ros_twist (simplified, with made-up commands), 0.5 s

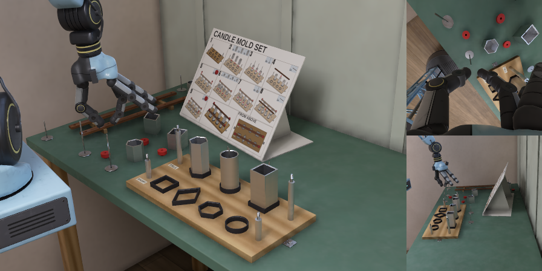R 424 266 153, 10 -4 -99, 90 -43 10, 13, tips 0 -19 176, 30 125 157, 0 17 178, -30 122 159. Base. Camera -111 -983 719, 50 75 -43, 82 -57 -5

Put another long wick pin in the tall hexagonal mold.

twist: {linear: {x: -0.003, y: 0.005, z: -0.032}, angular: {x: 0.00, y: 0.00, z: 0.00}}
gripper: {position: 0.013}
thumb: {thumb_x: 0.000, thumb_y: 0.000, thumb_z: 0.000}
index: {index_x: 0.000, index_y: 0.000, index_z: 0.000}
middle: {middle_x: 0.000, middle_y: 0.000, middle_z: 0.000}
ring: {ring_x: 0.000, ring_y: 0.000, ring_z: 0.000}
cmd_vel: {linear: {x: 0.000, y: 0.000}, angular: {z: 0.000}}
